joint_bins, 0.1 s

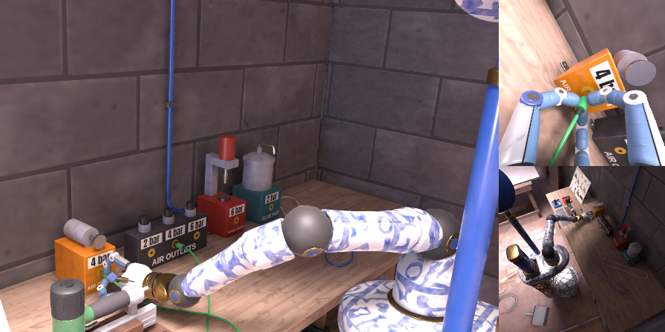R joints -70 77 -42 78 63 -29 57, 688 405 44, 97 12 -21, 21 -84 50, 12, tips 0 -12 131, 14 8 131, -12 7 129. Torso joints 534. Base. Camera -313 1124 693, 60 -75 -28, -77 -64 6

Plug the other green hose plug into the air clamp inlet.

128 127 128 128 128 128 128 0 128 128 128 128 128 128 128 128 129 128 128 128 128
